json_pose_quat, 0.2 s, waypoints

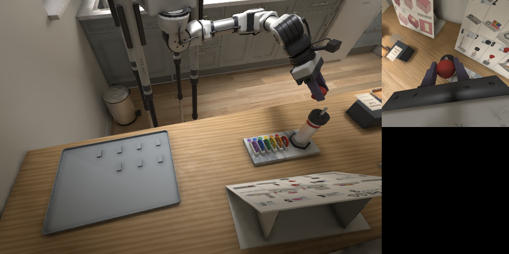R 771 267 1146, 66 34 -67, 45 -89 0, 39. Base. Camera 979 -298 1533, -56 27 -78, 45 89 -1
{"arm": {"position": [0.771, 0.267, 1.146], "rotation": [0.096, -0.889, -0.210, -0.396], "gripper": 0.039}, "base": [0.000, 0.000, 0.000]}

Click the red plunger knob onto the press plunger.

{"arm": {"position": [0.782, 0.273, 1.145], "gripper": 0.001}}
